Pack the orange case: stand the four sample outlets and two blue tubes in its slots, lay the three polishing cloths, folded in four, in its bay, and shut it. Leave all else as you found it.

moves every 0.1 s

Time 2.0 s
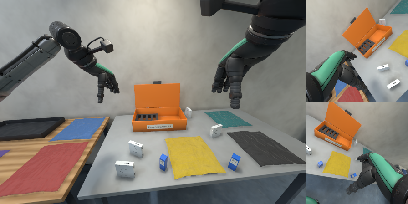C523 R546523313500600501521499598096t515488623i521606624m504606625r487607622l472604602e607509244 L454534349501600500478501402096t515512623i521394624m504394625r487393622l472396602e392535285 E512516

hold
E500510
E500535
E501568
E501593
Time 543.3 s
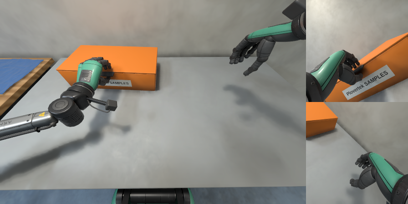C554 R574550325500600500487500599052t514514624i521580625m504580625r487581621l472583609e625530236 L453565335505562578494579438028t515476624i521431625m504435624r488430622l473428609e374542242 E500538

L499504499496500499500t500501500i500499500m500496501r500499500l500499500
L499504499495501499500t500503500i500497500m500493501r500497500l500497500
L499502500496501499500t500501500i500499500m500496500r500499500l500499500
L499501500497500500500t500505500i500495500m500494500r500496500l500496500
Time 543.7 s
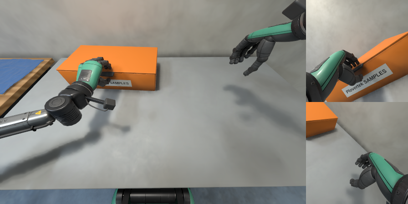C554 R573550325500600500487500599052t514514624i521580625m504580625r487581621l472583609e625530236 L453566335507566575494575434035t515478624i521428625m504428625r488428622l473426609e374541242 E500538

L499500501497500500500t500502500i500498500m500497500r500499500l500499500
L500499500t500505500i500494500m500495500r500495500l500495500
L500498500498500500500t500502500i500497500m500500501r500498500l500498500
L500498500498500500500t501505500i500495500m500497500r500495500l500495500
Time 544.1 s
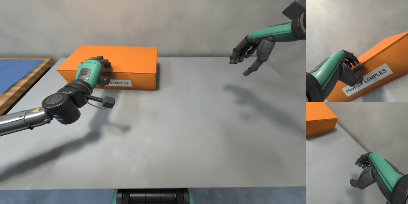C554 R574550325500600500487500599052t514514624i521580625m504580625r487581621l472583609e625530236 L453566335506569572494573432044t514482624i521423625m504423625r487424622l473422609e374540242 E500538

L500498500498500500500t501502500i500500501m501500500r500499500l500499500
L500499500498500500500t500505500i500497500m500496500r500495500l500495500
L500499499498500500500t500501500i500501500m500499500r500499500l500499500
L499499500498500500500t500505500i500496500m500495500r500495500l500496500
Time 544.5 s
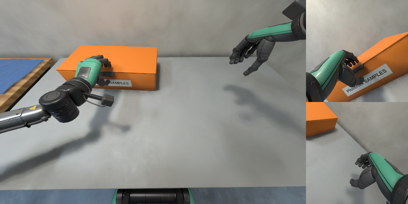C554 R574550325500600500487500599052t514514624i521580625m504580625r487581621l472583609e625530236 L453565335506571571494571430050t515486624i521421625m504421625r487420622l473418609e374540242 E500538

L499498500498500500500t500500501i499500500m500499500r500500499l499498500
L500498500498500500500t500505500i500495500m500495500r500495499l499495500
L500498499498500500500t500501500i500499500m500499500r500500499l500499500
L500499500498500500500t500506500i500494500m500495500r500494500l500496500
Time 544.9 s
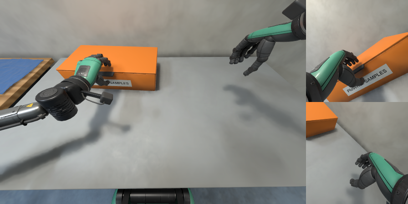C554 R574550325500600500487500599052t514514624i521580625m504580625r487581621l472583609e625530236 L453565335506573568494569428057t515489624i521417625m504417625r487417621l472414609e374539242 E500538

L500499500498500500500t500501500i500499500m500501500r500500501l501500500
L500499500497500500500t500505500i500495500m500495500r500495500l501499500
L499498499495500500500t500501500i500499500m500499500r500499500l500498500
L499497499493500500500t500505500i500495500m500495500r500495500
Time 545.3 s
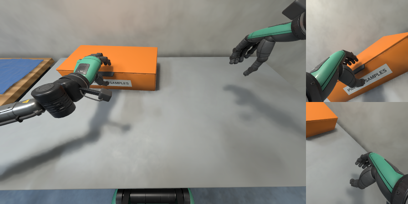C554 R574550325500600500487500599052t514514624i521580625m504580625r487581621l472583609e625530236 L453565334506575565494566425065t515493624i521413626m504413625r487413621l473411609e374539242 E500538

L499496499492500500500t500501500i500499500m500499500r500499500
L499497499492500501500t500504500i500496500m500496500r500496500l500496499
L499497499492500501500t500501500i500499500m500499500r500499500l499497499
L500497499491500501500t500504500i500496500m500496500r500496500l499495498
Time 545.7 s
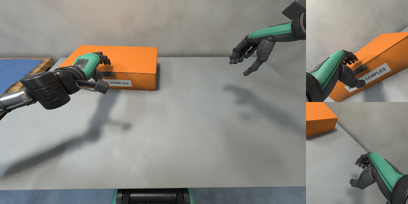C554 R574550325500600500487500599052t514514624i521580625m504580625r487581621l472583609e625530236 L452564334506583555493555417071t515496625i521410626m504410625r487410622l472408608e374537243 E500538

L500496499491499501500t500501500i500499500m500499500r500499500l500499500
L499494499491499501500t500504500i500496500m500496500r500496500l500496499
L498492498491500500500
L498489497491500500500m500497500
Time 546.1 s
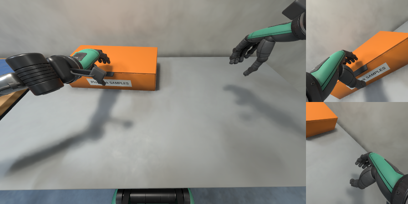C554 R573550325500600500487500599052t514514624i521580625m504580625r487581621l472583609e625530236 L452562333505590544493544411079t515500625i521406626m504406625r487406622l473406607e374536245 E500538

L497488496492500501500
L497487496492500501500
L497488496491500500500
R500500500 L498487496491500500500
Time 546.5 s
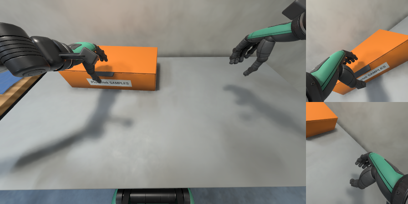C554 R574550325500600500487500599052t514514624i521580625m504580625r487581621l472583609e625530236 L451557331504594533493533406080t515500624i521406626m504406625r487406622l473406607e375534246 E500538

L498486496491500501500
L497485495492500501500
L496483493492500501500
L495481492493500500500
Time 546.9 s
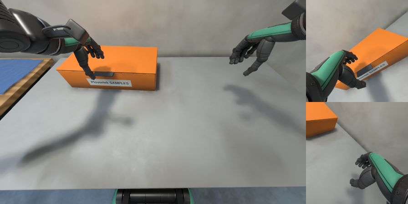C554 R574550325500600500487500599052t514514624i521580625m504580625r487581621l472583609e625530236 L449551328503598522492522403080t515500624i521406626m504406625r487406622l473406607e376531249 E500538

L495480492493500500500
L495480492493500501500e502489504
L495480492492500501500e502490505
L495480491492500501500
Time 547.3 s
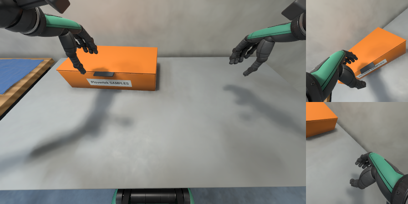C554 R574550325500600500487500599052t514514624i521580625m504580625r487581621l472583609e625530236 L448544325502599513492513401080t515500624i521406626m504406625r487406622l473406607e376528250 E500538

L495481491492500500500
L495482493493500501500
L496484494494500500500
L497488495496500500500
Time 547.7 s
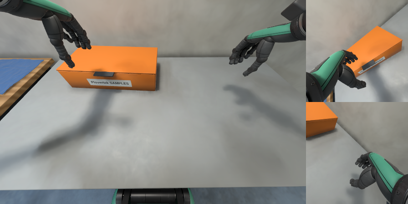C554 R573550325500600500487500599052t514514624i521580625m504580625r487581621l472583609e625530236 L445537321502600502492503400080t515500624i521406626m504406625r487406622l473406607e378526253 E500538

L498491496497500500500
L499494497
hold
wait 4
L499500501
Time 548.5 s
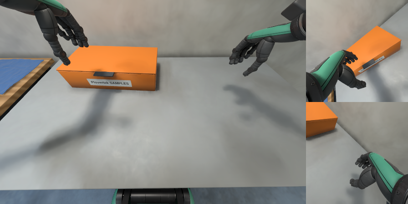C554 R574550325500600500487500599052t514514624i521580625m504580625r487581621l472583609e625530236 L445535320501600501492501400080t515500624i521406626m504406625r487406622l473406607e378525254 E500538

hold
L499500500
hold
hold
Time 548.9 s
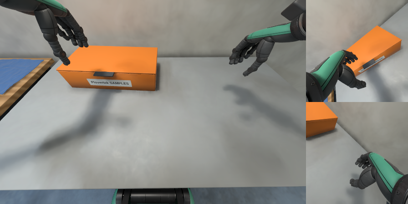C554 R574550325500600500487500599052t514514624i521580625m504580625r487581621l472583609e625530236 L445535320501600501492501400080t515500624i521406626m504406625r487406622l473406607e378525253 E500538

hold
L500500500
hold
hold
